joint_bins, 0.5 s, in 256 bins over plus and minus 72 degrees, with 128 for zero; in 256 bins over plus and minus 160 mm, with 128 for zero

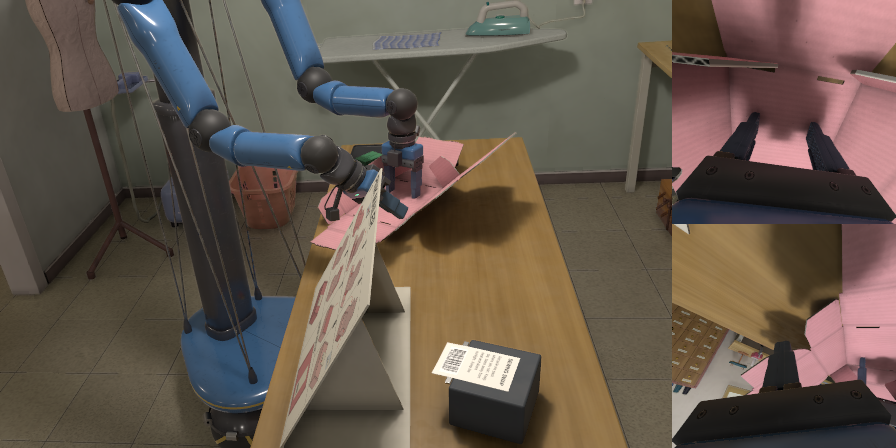R joints -2 22 74 34 -65 -86, 674 -80 92, 48 53 -70, -88 26 -41, 0. L joints -8 16 81 4 -96 -80, 530 137 16, 0 -7 -100, 100 3 0, 66. Torso joints 770. Base. Camera 1402 -1095 749, -59 65 -48, 77 63 -10

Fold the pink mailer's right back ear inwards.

127 124 120 131 137 122 0 128 129 124 128 131 127 180 128 128 128 128
